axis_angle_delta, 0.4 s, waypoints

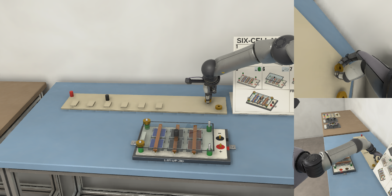R 663 -318 23, 1 -2 -100, 58 -81 2, 20, tips 13 22 104, 20 55 106, 5 55 105, -8 35 49. Base. Camera -166 706 694, 68 -57 -45, -66 -75 -5

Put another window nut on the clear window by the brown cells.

position: -2.4 2.7 7.5; rotation: 0.01 0.00 1.00 10.2; gripper: 0.6; thumb: 0.0 1.1 -0.2; index: -0.1 -0.7 -0.2; middle: 0.0 -0.4 -0.2; ring: 0.0 0.2 -0.3
base: 0.0 0.0 0.0
